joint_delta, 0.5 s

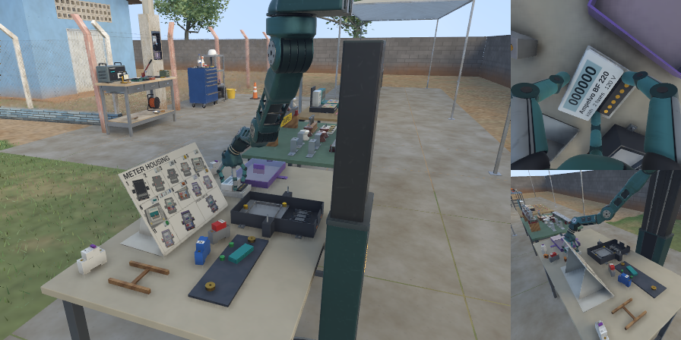R joints 52 34 45 36 -55 110, 440 -390 50, 0 -8 -100, -100 -2 0, 89, tips 0 -53 153, 46 27 153, -45 26 153. Torso joints 841. Base. Camera -185 959 646, 34 -88 -34, -93 -36 0

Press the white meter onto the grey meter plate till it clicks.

R500500500500500500477t500512499i486492499m513492499 B500500500
